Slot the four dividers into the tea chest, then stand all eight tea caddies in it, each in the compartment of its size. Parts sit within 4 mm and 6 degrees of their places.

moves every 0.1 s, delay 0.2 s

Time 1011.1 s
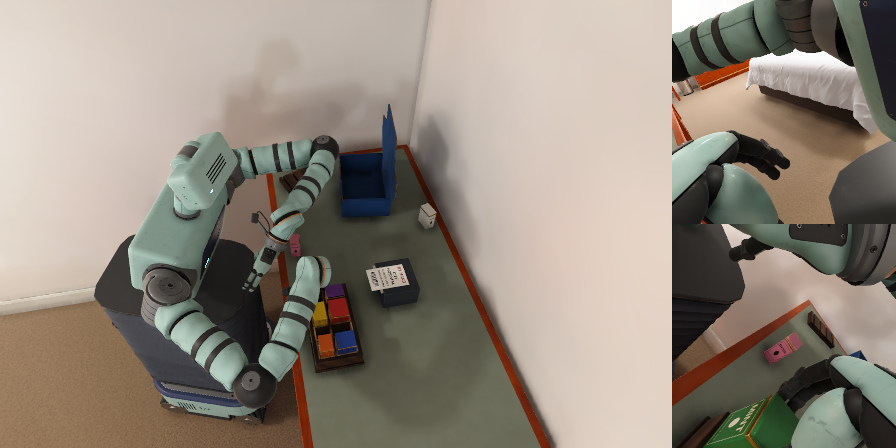C549 R482767429509600503475500597037t511513604i520562605m505562605e458735341 L442761429451587506511500599070t513502604i520420606m505420606e492721518

R499492500t503525495i499489498
R499491500t502523495i499490498m500489497
Rt502520496i499490498m500490497
Rt501518496i499491498m500491497
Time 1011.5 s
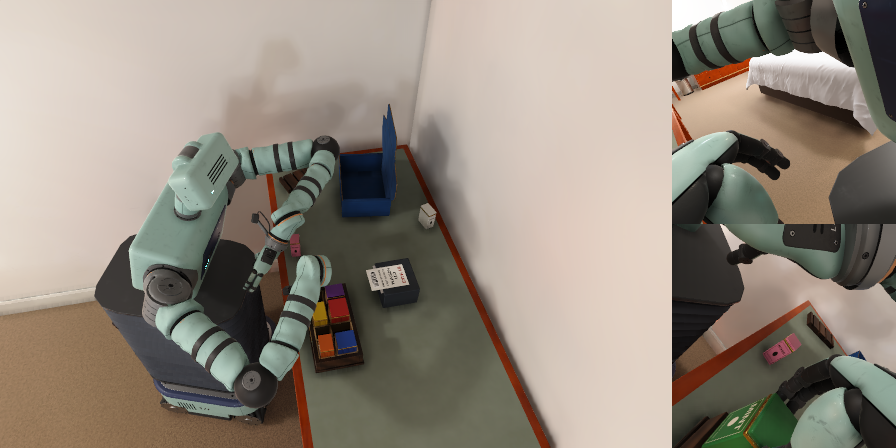C549 R483766429509600502475500597037t513513604i520563606m505562605e458734341 L442761429451587506511500599070t513502604i520420606m505420606e492721518

R499498501t501517497i499492499m500491498
hold
R498499500501500500500t501520496i499491498m500491497
R498501499503500499500
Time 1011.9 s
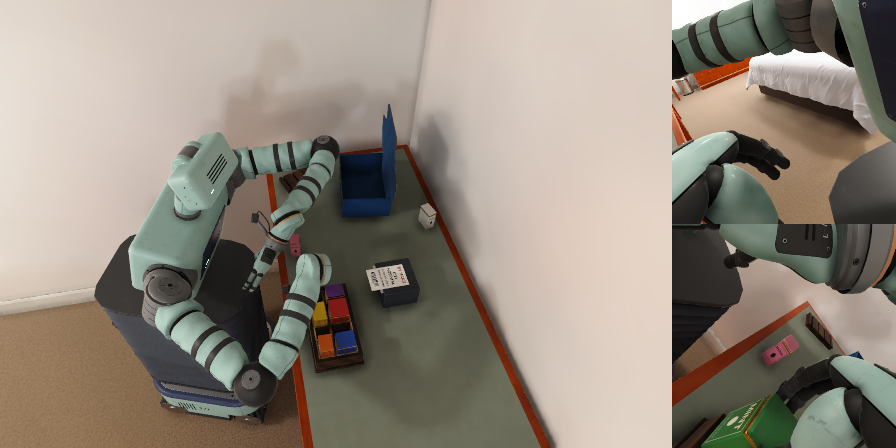C549 R483765429508600502475500597037t513513604i520563606m505562605e458733341 L442761429451587506511500599070t513502604i520420606m505420606e492721518

R499503499503501498500
R499505500t501521495m499490497
R499506500500500500500t501523495i499490498m499489497
R499506500
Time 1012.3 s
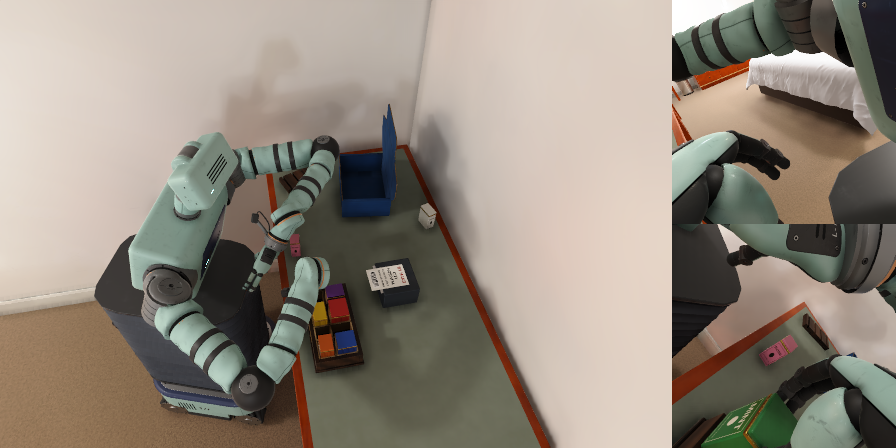C549 R482766428510599506476497597037t513513604i520563605m506562605e457735339 L442761429451587506511500599070t513502604i520420606m505420606e492721518

R499505500t502524495i499489498
hold
Rt503523495
hold
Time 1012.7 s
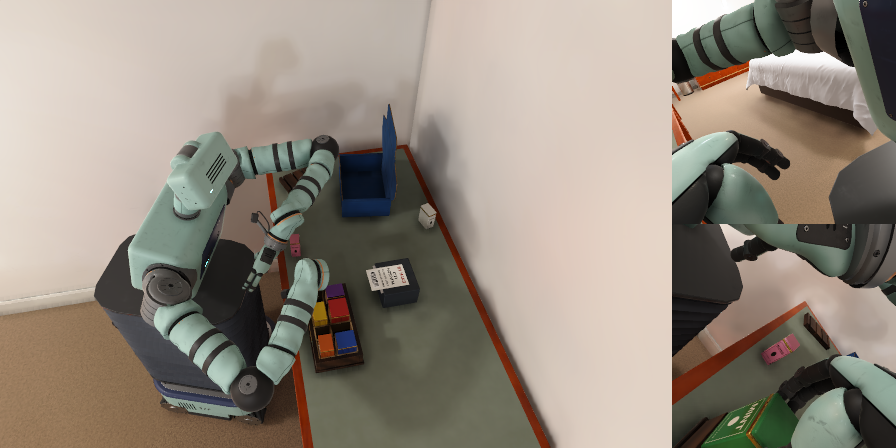C549 R482767429510599506475497597037t512513604i520563605m505563605e456736339 L442761429451587506511500599070t513502604i520420606m505420606e492721518

hold
R499500500
R499497500
R499493500
R499491500
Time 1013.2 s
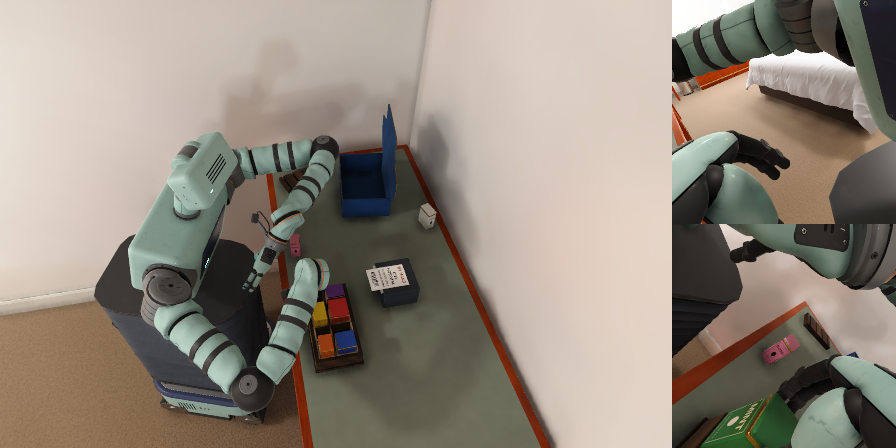C549 R482767429510599506475497597037t512513604i520563605m505563605e456736339 L442761429451587506511500599070t513502604i520420606m505420606e492721518

R499493500
hold
hold
hold
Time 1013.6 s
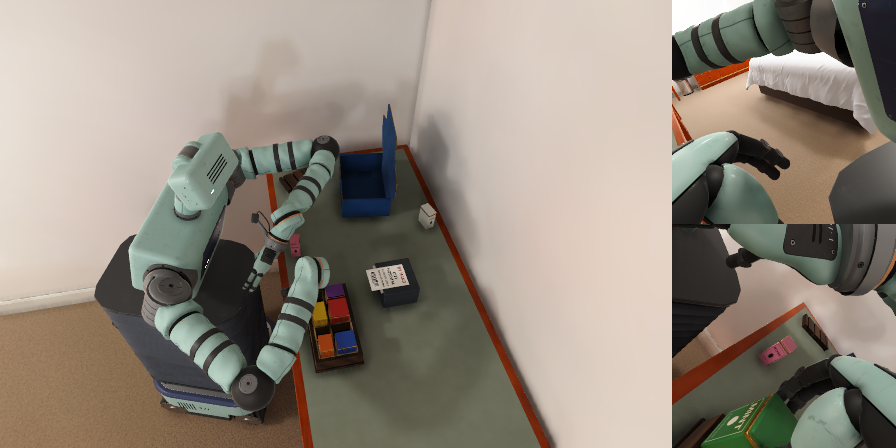C549 R482765428510599506475497597037t513513604i520563605m505562605e457735339 L442761429451587506512500599070t513502604i520420606m505420606e492721518

hold
R498500502499499499500
R498502503499498498500
R499505502
R499507501
R499507500
